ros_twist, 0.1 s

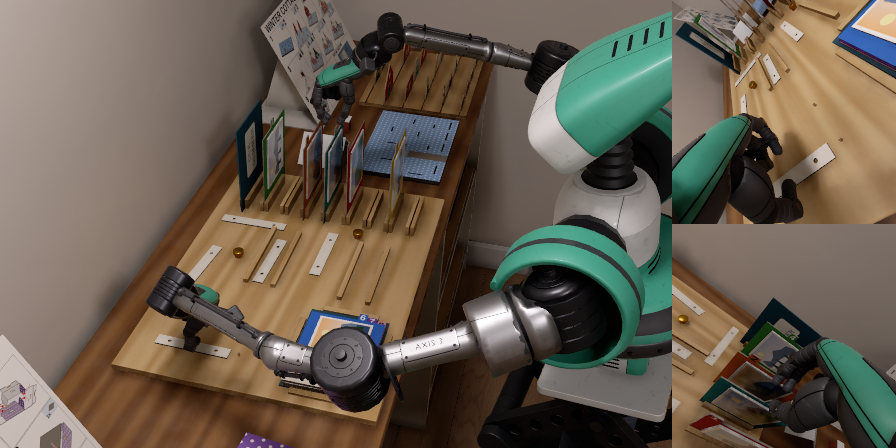R 632 -277 1039, 2 1 -100, 98 18 2, 15, tips 15 32 125, 24 62 126, 6 62 125, -10 40 66, -21 39 60. L 646 222 848, 15 3 -99, -17 99 0, 19, tips 17 -23 107, 17 -70 108, 7 -43 74, -10 -40 66, -22 -39 59. Base. Camera -58 1115 1923, 35 -72 -60, -90 -44 0

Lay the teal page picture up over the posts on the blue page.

right_twist: {linear: {x: 0.000, y: 0.000, z: 0.000}, angular: {x: -0.02, y: -0.03, z: 0.02}}
right_gripper: {position: 0.015}
right_thumb: {thumb_x: 0.000, thumb_y: 0.000, thumb_z: 0.000}
right_index: {index_x: 0.000, index_y: 0.000, index_z: 0.000}
right_middle: {middle_x: 0.000, middle_y: 0.000, middle_z: 0.000}
right_ring: {ring_x: 0.000, ring_y: 0.000, ring_z: 0.000}
right_little: {little_x: 0.000, little_y: 0.000, little_z: 0.000}
left_twist: {linear: {x: 0.000, y: 0.000, z: 0.000}, angular: {x: 0.00, y: 0.00, z: 0.00}}
left_gripper: {position: 0.018}
left_thumb: {thumb_x: 0.000, thumb_y: 0.000, thumb_z: 0.000}
left_index: {index_x: 0.000, index_y: 0.000, index_z: 0.000}
left_middle: {middle_x: 0.000, middle_y: 0.000, middle_z: 0.000}
left_ring: {ring_x: 0.000, ring_y: 0.000, ring_z: 0.000}
left_little: {little_x: 0.000, little_y: 0.000, little_z: 0.000}
cmd_vel: {linear: {x: 0.000, y: 0.000}, angular: {z: 0.00}}
